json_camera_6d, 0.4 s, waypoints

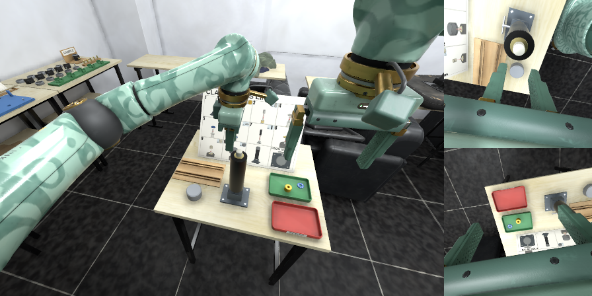R 175 13 300, 0 74 68, -99 -11 12, 110. L 25 -17 488, -1 74 68, -22 66 -72, 33. Base. Head 9 43. Camera 1362, 0 -74 -68
{"right": {"position": [0.175, 0.013, 0.300], "rotation": [-0.165, 0.667, -0.726, -0.986, -0.111, 0.122], "gripper": 0.110}, "left": {"position": [0.025, -0.017, 0.488], "rotation": [0.976, 0.155, -0.151, -0.217, 0.659, -0.720], "gripper": 0.033}, "base": [0.000, 0.000, 0.000], "head": [0.166, 0.744]}

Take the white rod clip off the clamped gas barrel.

{"right": {"position": [0.175, 0.013, 0.300], "rotation": [-0.165, 0.668, -0.726, -0.986, -0.111, 0.121], "gripper": 0.110}, "left": {"position": [0.049, -0.001, 0.500], "rotation": [0.976, 0.149, -0.159, -0.217, 0.659, -0.720], "gripper": 0.032}, "base": [0.000, 0.000, 0.000], "head": [0.166, 0.744]}
